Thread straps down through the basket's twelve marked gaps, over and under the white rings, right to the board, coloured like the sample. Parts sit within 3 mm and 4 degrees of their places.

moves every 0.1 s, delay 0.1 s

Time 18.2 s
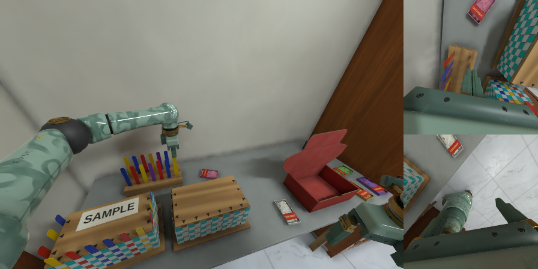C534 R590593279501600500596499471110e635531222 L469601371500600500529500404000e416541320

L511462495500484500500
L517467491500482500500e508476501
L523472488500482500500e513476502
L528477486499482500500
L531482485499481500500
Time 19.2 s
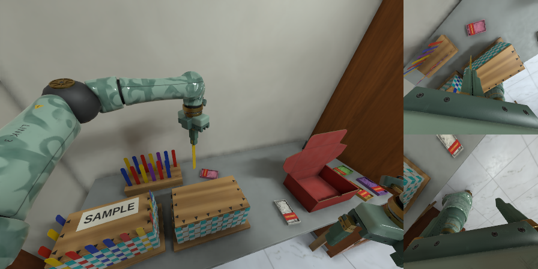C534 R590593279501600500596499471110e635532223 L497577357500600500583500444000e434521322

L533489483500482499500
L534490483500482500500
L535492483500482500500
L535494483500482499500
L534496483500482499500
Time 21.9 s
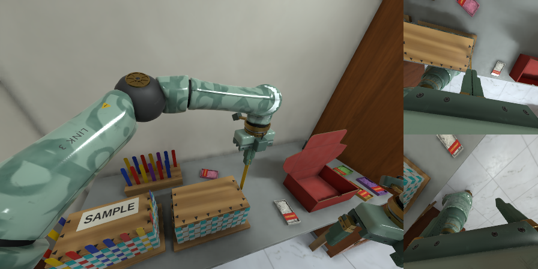C534 R590593279501600500596499471110e635532223 L541582335501600500597499525000e471519316

L499505500
L500504499
L500502499
hold
hold
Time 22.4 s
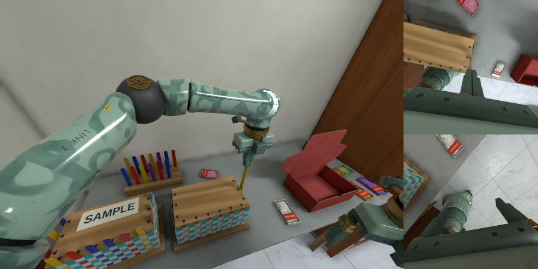C534 R590593279501600500596499471110e635532223 L540585335501600500597499525000e471520317

L499511500
L499523500
L499537500
L500545500
L500546499
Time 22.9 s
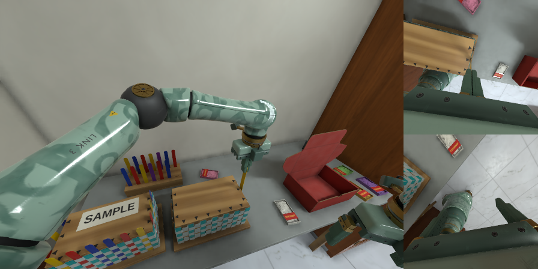C534 R590593279501600500596499471110e635532223 L540597336500600500597500525000e471528318

L500540499
L500528499
L500517499500500500500
L499509499
L500504500
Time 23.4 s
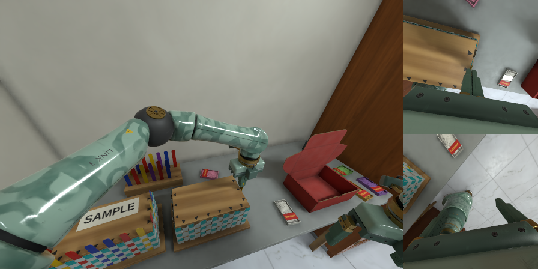C534 R590593279501600500596499471110e635532223 L541613335500600500597500525000e473537319

hold
hold
hold
L499500500500500500522
hold
L500498499
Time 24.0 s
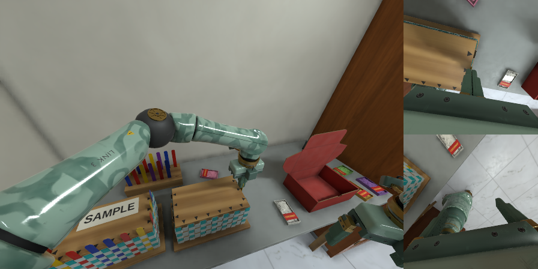C534 R590593279501600500596499471110e635532223 L540613336500600500597500525022e473537319

L500494499
L500486500500501500500
L498478501500502500500
L494470503500508500500
L489469507500514500500
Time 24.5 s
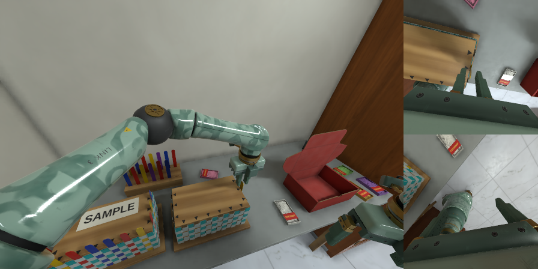C534 R590593279501600500596499471110e635532223 L540606336500600500597500523022e471532319

L480477513500517500500
L472489519500518500500e474494507
L468496521500518500500e473500508
L467499522500517501500
L467500522500517501500
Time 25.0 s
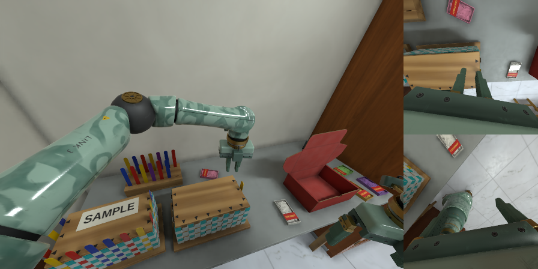C534 R590593279501600500596499471110e635531222 L527598344501600500600499491022e457530323

L467500521500517500500
L467500522500517500500
L466500522500517501500
L467500522500517500500
L467500522500517500500
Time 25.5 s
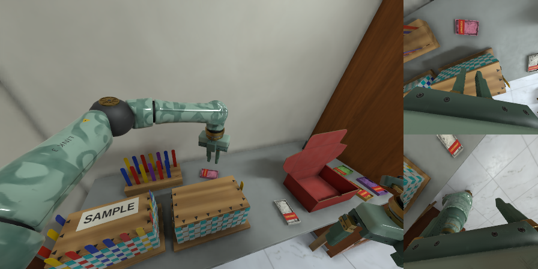C534 R590593279501600500596499471110e635531222 L509598357500600500591500460022e443534324

L467500522500517500500
L467500522500517501500
L468499522500517501500
L468500521500518500500
L467499521500518500500
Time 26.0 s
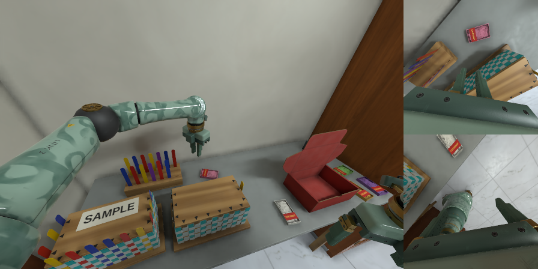C534 R590593279501600500596499471110e635531222 L492598369500600500574500433022e434538324

L467500522500517500500
L467500522501517500500
L468500522501517500500
L467500522500517501500
L469502521500518501500
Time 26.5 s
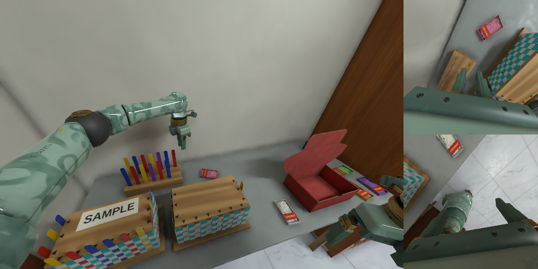C534 R590593279501600500596499471110e635531222 L474598381501600500548500413022e429542324

L475511516500518500500
L483518511501516500500
L491517506501510500500
L498511502
L501506500
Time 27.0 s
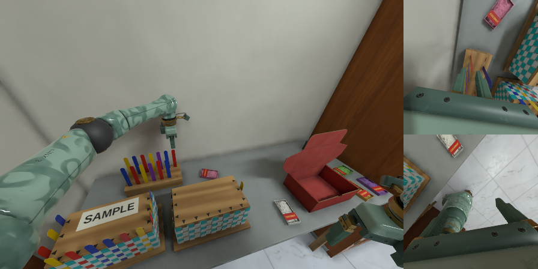C534 R590593279501600500596499471110e635531222 L464605388501600500525500403022e430547323

L500502499
hold
hold
L500500500
hold
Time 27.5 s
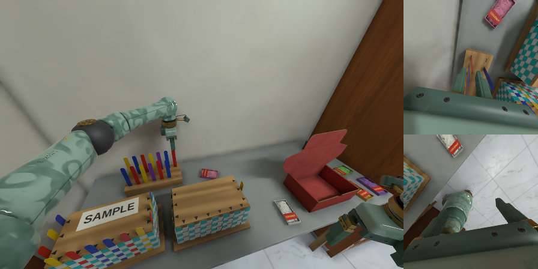C534 R590593279501600500596499471110e635531222 L464606388501600500525500403022e430547323

hold
L500505499
L501512498
L501517498e502505501
L500518499
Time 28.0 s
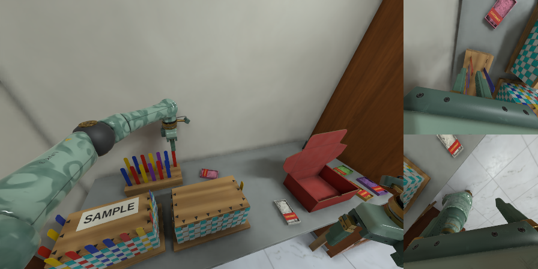C534 R590593279501600500596499471110e635532223 L465610387501600500525500403022e430549323

L500513499
L500508499
hold
L500501500
L500500500500500500478
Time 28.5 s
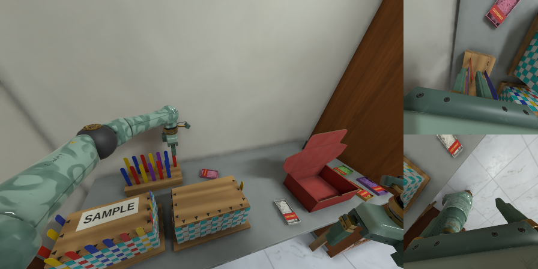C534 R590593279501600500596499471110e635531222 L465615387501600500525500403022e431550323

hold
hold
hold
hold
hold
L500488499
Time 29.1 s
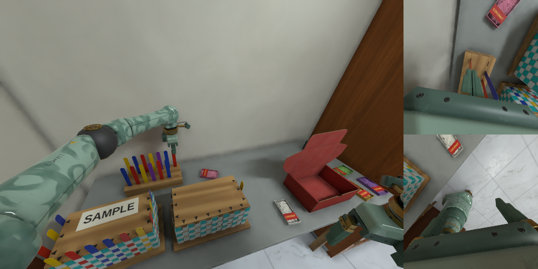C534 R590593279501600500596499471110e635531222 L465615387500600500525500403000e431550323

L500474499
L500460499500497500500
L501451498500493500500
L506447495500488500500
L511449491500484500500
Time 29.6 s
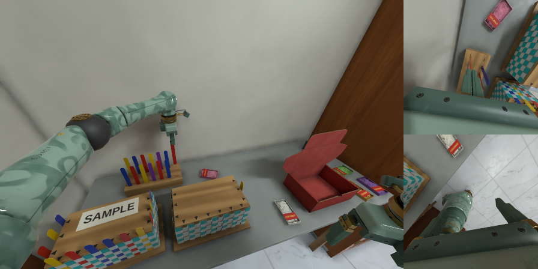C534 R590593279501600500596499471110e635531222 L466594386501600501534500406000e428540323

L519456484499482501500
L527462478499482500500e503473498
L532465475500482500500e506472498
L534468473500481500500e508473497
L536472471499481500500
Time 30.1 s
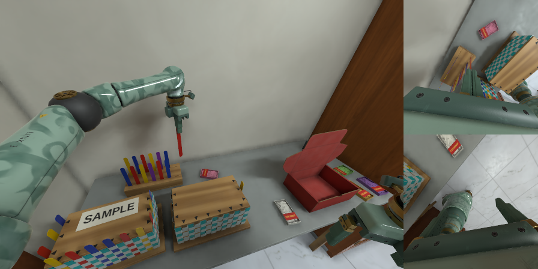C534 R590593279501600500596499471110e635531223 L480573375500600501564501423000e430526322

L537477470499481500500
L540482469500482500500
L541487468500482499500
L541493467500482499500
L541497467499481500500
